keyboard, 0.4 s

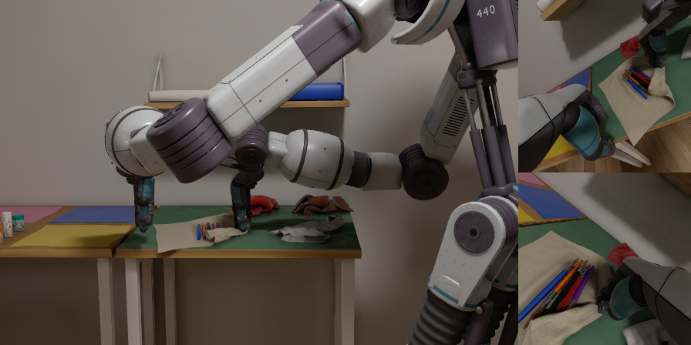R -52 417 1964, 1 100 0, -8 0 100, 0, tips 20 47 154, 32 62 155, 6 61 154. L -285 374 1802, 0 100 1, 9 1 -100, 45, tips 22 -26 153, 30 -90 155, 6 -91 155. Base. Camera 1202, 0 14 99, 100 1 0

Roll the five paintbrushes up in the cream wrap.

R> z36 thumb -2 -40 7 index 0 39 5 middle -1 31 3
